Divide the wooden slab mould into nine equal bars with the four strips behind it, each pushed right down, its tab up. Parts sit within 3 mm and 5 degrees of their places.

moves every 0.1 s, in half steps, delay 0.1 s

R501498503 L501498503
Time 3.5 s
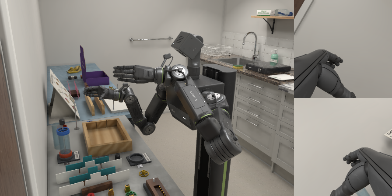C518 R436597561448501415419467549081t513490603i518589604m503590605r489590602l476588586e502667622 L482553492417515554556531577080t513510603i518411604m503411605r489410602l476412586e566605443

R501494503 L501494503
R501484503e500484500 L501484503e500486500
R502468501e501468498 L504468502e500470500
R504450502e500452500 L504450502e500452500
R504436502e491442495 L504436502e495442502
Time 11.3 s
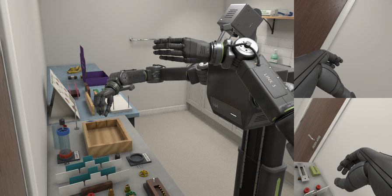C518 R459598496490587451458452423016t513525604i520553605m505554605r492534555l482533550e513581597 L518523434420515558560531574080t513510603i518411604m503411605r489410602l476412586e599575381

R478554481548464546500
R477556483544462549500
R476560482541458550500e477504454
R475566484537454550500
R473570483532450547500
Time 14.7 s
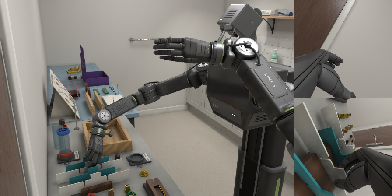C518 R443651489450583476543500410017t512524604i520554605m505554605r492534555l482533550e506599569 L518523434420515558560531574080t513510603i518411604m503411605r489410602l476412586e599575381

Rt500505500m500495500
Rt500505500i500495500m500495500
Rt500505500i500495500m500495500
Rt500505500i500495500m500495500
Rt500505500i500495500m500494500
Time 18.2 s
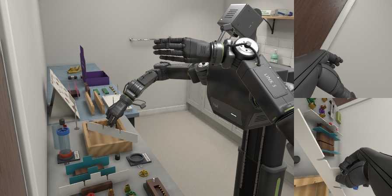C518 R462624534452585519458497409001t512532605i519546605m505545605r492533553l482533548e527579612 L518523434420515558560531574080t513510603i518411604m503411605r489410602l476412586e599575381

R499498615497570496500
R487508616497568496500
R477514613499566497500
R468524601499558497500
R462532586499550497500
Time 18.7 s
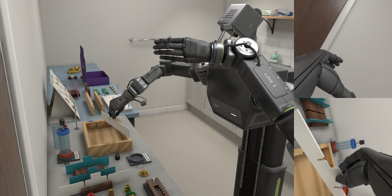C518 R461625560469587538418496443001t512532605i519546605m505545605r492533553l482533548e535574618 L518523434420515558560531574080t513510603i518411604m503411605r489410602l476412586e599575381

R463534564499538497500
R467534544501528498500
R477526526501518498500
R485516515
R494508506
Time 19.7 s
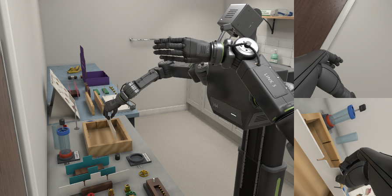C518 R454633572481588544407498464001t512532605i519546605m505545605r492534553l482533548e532577617 L518523434420515558560531574080t513510603i518411604m503411605r489410602l476412586e599575381

R502506508
R505508507
R504510505502500501500
R504512500
R503516499504500500500
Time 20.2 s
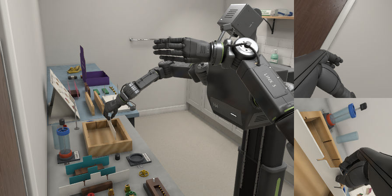C518 R454634573481588544407498464001t512532605i519546605m505545605r492533553l482533548e533577617 L518523434420515558560531574080t513510603i518411604m503411605r489410602l476412586e599575381

R503518499
R502518501
R503514499
R504512497497500501500
R504510497496500500500
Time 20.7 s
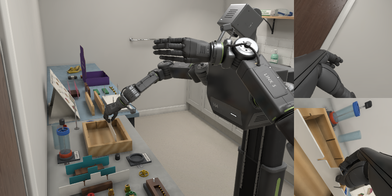C518 R454638573481587546407498464001t512532605i519546605m505545605r492533553l482533548e532579616 L518523434420515558560531574080t513510603i518411604m503411605r489410602l476412586e599575381

R502508501494500499500
R501506503
R500504504496500498500
hold
hold
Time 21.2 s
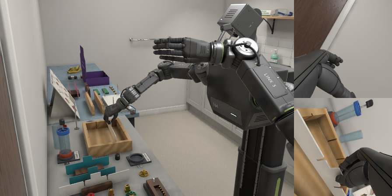C518 R454640573481588543407498464001t512532605i519546605m505545605r492534553l482533548e532579616 L518523434420515558560531574080t513510603i518411604m503411605r489410602l476412586e599575381

hold
R503510499
R503524499501500503500
R503534499
R503536499
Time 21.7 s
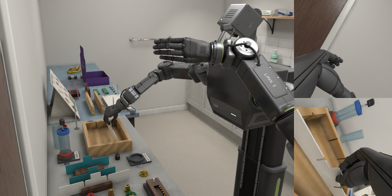C518 R454641573481588543407498464001t512532605i519546605m505545605r492533553l482533548e532579616 L518523434420515558560531574080t513510603i518411604m503411605r489410602l476412586e599575381

R504530502
R504522502
Rt500501500i501500500m500499500
R503504499t500499500i500501500m500501500
Rt500498500i500502500m500502500
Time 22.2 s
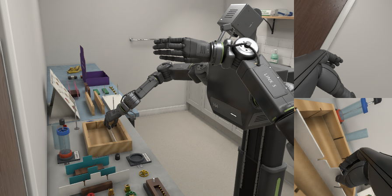C518 R454647573481588543407497464001t513532605i520546605m505545606r492534553l482533548e531581615 L518523434420515558560531574080t513510603i518411604m503411605r489410602l476412586e599575381

Rt500498500i499502500m500503500
Rt500497500i500503500m500503500
Rt500493500i500507500m500508500r500500501l500500501
Rt500494500r500500502
Rm500505500
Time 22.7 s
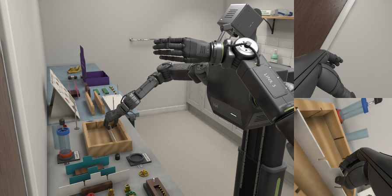C518 R454648573481588543407497464012t512527605i519551605m505551605r492533554l482533549e531581615 L518523434420515558560531574080t513510603i518411604m503411605r489410602l476412586e599575381

Rl501500501
hold
hold
R502496501
hold
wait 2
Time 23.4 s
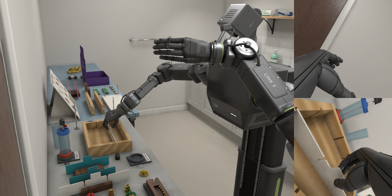C518 R454647573481588543407497464018t512524605i519554605m505555606r492533555l482533550e531581615 L518523434420515558560531574080t513510603i518411604m503411605r489410602l476412586e599575381

R502468492500496500500
R503442477500490500500
R503426436500476500500e488486493
R504432393502460501500e474498481
R504446359502444501500e461512467
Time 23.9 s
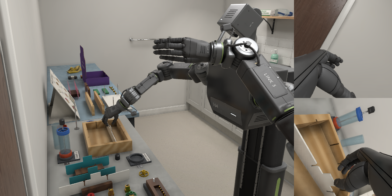C518 R454638565476588541411497454018t512524605i519554605m505555606r492533555l482533550e530579615 L518523434420515558560531574080t513510603i518411604m503411605r489410602l476412586e599575381

R504462345502434501500e456520460
R504472345501428503500e454522455
R505478348501426503500e453520452
R505484352501424503500e452518447
R506488355501424503500
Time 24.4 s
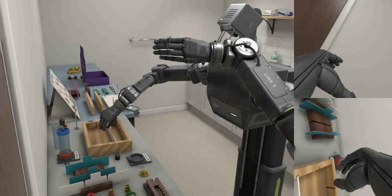C518 R453632536460587528440498420018t512524605i519554605m505555606r492533555l482533550e523583608 L518523434420515558560531574080t513510603i518411604m503411605r489410602l476412586e599575381

R504492359502424501500
R504496359500424500500
R501498355500424500500
R500502352499424502500
R501506348499426502500
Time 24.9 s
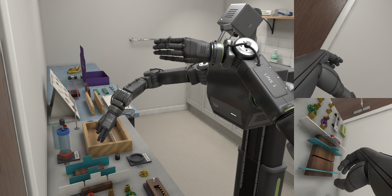C518 R453631505451587505489499401018t512524605i519554605m505555606r492533555l482533550e512586594 L518523434420515558559531574080t513510603i518411604m503411605r489410602l476412586e599575381

R501514346499428502500
R500520352499436502500
R502528367499446502500
R502538399499462502500
R504546434499474502500
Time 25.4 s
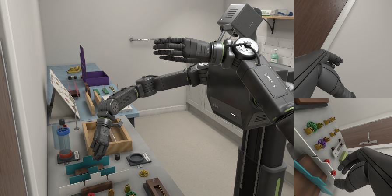C518 R453635475454587482535500406018t512524605i519554605m505555606r492533555l482533550e503589568 L518523433420515558559531574080t513510603i518411604m503411605r489410602l476412586e599575381

R504538468
R502522488
hold
hold
hold
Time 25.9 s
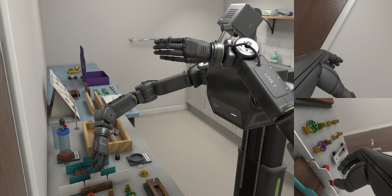C518 R453641468455586478543500410018t512524605i519554605m505555606r492533555l482533550e503594558 L518523434420515558560531574080t513510603i518411604m503411605r489410602l476412586e599575381

hold
hold
hold
R503498504
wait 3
R501522503e500504491
R501544503
R501558503
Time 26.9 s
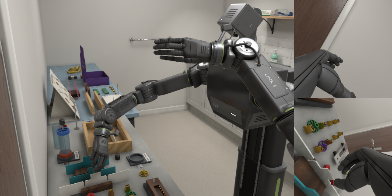C518 R453642468455586478543500410018t512524605i519554605m505555606r492533555l482533550e503594558 L518523434420515558560531574080t513510603i518411604m503411605r489410602l476412586e599575381

R502554501
R502534501
hold
hold
Rt500504500i500498500m500497500
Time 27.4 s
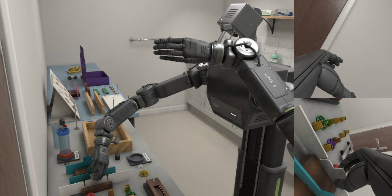C518 R453651468455586478543500410018t512524605i519554605m505555606r492533555l482533550e504598556 L518523433420515558560531574080t513510603i518411604m503411605r489410602l476412586e599575381

Rt500506500i500496500m500494500
Rt500506500
Rt500506500i500496500m500494500
Rt500506500i500496500m500494500
Rt500505500i500496500m500494500
Rt500505499i500495500m500495499
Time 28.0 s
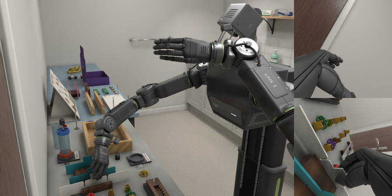C518 R453651468455586478543500410002t512532605i520549605m505546606r492533555l482533550e504598556 L518523433420515558560531574080t513510603i518411604m503411605r489410602l476412586e599575381

Rt500501499i500495500m500499499
Ri500495500
Rt500505499i500500499m499497499
Ri500501499r500500499l500500499
R501490503
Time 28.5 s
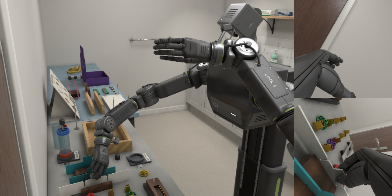C518 R453651468455586478543500410001t512532605i520545606m505545606r492533555l482533550e504598556 L518523433420515558560531574080t513510603i518411604m503411605r489410602l476412586e599575381

R503478504m500497499r500501498
R502456501
R504438502
R502422501
R504416502
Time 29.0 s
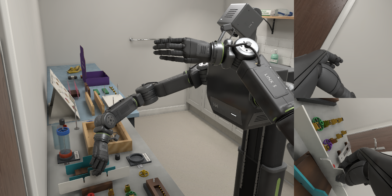C518 R453645468455586478543500410000t512533605i520547605m505545606r492534553l482533549e503595557 L518523434420515558560531574080t513510603i518411604m503411605r489410602l476412586e599575381

R502424501i499497499l500500499
R502438501
R502462501e493476501
Re493484496
hold
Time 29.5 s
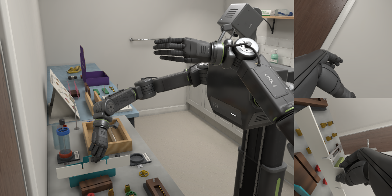C518 R453631468455586478543500410000t513533605i520547605m505545606r492534553l482533548e501588560 L518523434420515558560531574080t513510603i518411604m503411605r489410602l476412586e599575381

hold
hold
R503498511500502500500
R509496521500506500500
R515494544500514500500
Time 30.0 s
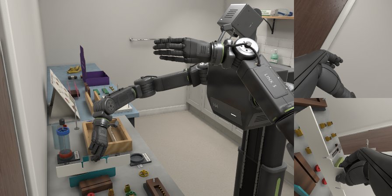C518 R453631469455587479542500409000t513533605i520547605m505545606r492534553l482533548e501588561 L518523433420515558560531574080t513510603i518411604m503411605r489410602l476412586e599575381

R521490566500522500500i500499500m500497498
R524486599500534500500
R527482622500544500500
R527480640500556500500
R522480648501562498500
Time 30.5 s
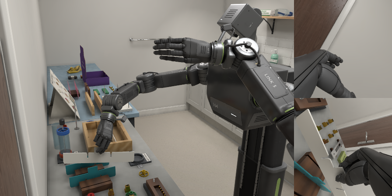C518 R457629486451586489522500403000t513533605i520547606m506545606r492534553l482533548e506584582 L518523434420515558560531574080t513510603i518411604m503411605r489410602l476412586e599575381

R515480649501568498500
R507478647503570499500
R501480646503572499500
R494482645503572499500
R485484644502572501500
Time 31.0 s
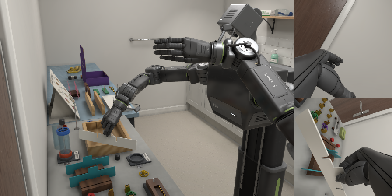C518 R459625517452587513475501403000t513533605i520547606m506545606r492534553l482533548e518580603 L518523434420515558560531574080t513510603i518411604m503411605r489410602l476412586e599575381

R478488645503572499500
R469494645503572499500
R460500645503572499500
R450508639502568501500
R441518630502562501500
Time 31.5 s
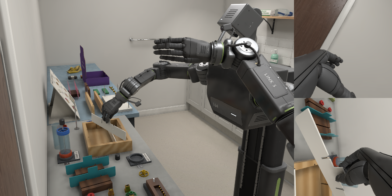C518 R455623544463587533435501424000t513533605i520547606m506545606r492534553l482533548e525578611 L518523434420515558560531574080t513510603i518411604m503411605r489410602l476412586e599575381

R437530607503552499500e494502494
R438540585503542499500
R449542556502530501500
R462540536502520501500
R479532518
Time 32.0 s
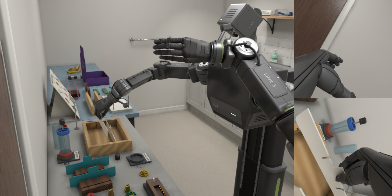C518 R443629566477587545412502452000t513533605i520547606m506545606r492534553l482533548e525578611 L518523434420515558560531574080t513510603i518411604m503411605r489410602l476412586e599575381

R489522508502506501500
hold
hold
hold
hold
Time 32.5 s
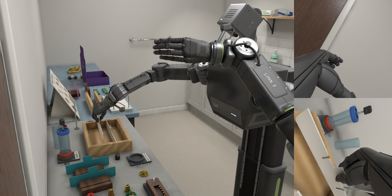C518 R440634568479586547410502456000t513533605i520547606m506545606r492534553l482533548e523580609 L518523434420515558560531574080t513510603i518411604m503411605r489410602l476412586e599575381

hold
hold
R504498497
hold
hold
hold
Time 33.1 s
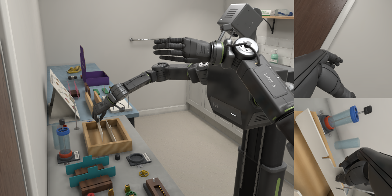C518 R440634568479586547410502456000t513533605i520547606m506545606r492534553l482533548e523580609 L518523434420515558560531574080t513510603i518411604m503411605r489410602l476412586e599575381

R502502501498498495500
R500506500496496491500
R500508500
R501510498
R503512499501500498500
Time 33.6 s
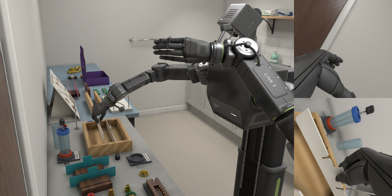C518 R440635568482588545411505455000t513533605i520547606m506545606r492534553l482533548e523580608 L518523434420515558560531574080t513510603i518411604m503411605r489410602l476412586e599575381

R503514499
R503516499
R502518501502500501500
R503516499
R503512499500500500500
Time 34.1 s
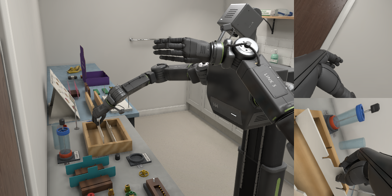C518 R440639568483587546411506455000t513533605i520547606m506545606r492534553l482533548e522581608 L518523434420515558560531574080t513510603i518411604m503411605r489410602l476412586e599575381

R503510499496500498500
R504508500494500499500
R504506502
R503504504496500500500
hold
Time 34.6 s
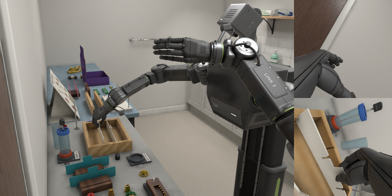C518 R440641568483588544411505455000t513533605i520547606m506544606r492534553l482533548e523582608 L518523434420515558560531574080t513510603i518411604m503411605r489410602l476412586e599575381

hold
R502498501
hold
hold
R503510499
R503522499
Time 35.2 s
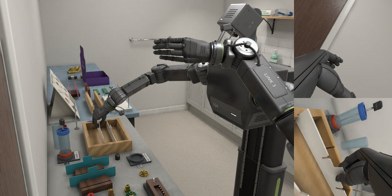C518 R440642568483589543411505455000t513533605i520547606m506545606r492534553l482533548e523582608 L518523434420515558560531574080t513510603i518411604m503411605r489410602l476412586e599575381

R503534499
R503534499
R503530499
R503520499t500503499m500498499
R503510499500500500500t500501500i500499500m500499500
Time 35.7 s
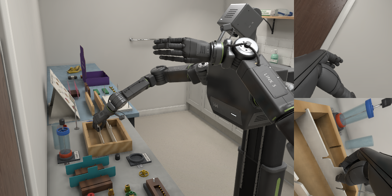C518 R440648568483589543411505455000t513533605i520547606m506545606r492534553l482533548e522585606 L518523434420515558560531574080t513510603i518411604m503411605r489410602l476412586e599575381

Rt500499500i500501500m500501500
Rt500499500i500502500
Rt500498500i500503500m500502500
Rt500497500i500503500m500503500
Rt500494500i500505500m500506500
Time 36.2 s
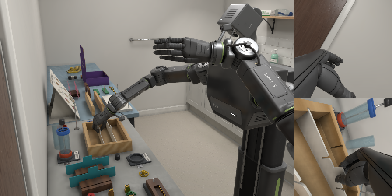C518 R440649568483589543411505455004t513531606i520549606m506546606r492534553l482533548e522585606 L518523434420515558560531574080t513510603i518411604m503411605r489410602l476412586e599575381

Rt500492499i500507499m500508499r500500501l500500501
Rt500494499i500504500
Rt500497499r500500502
Rl500500501
Ri500499500
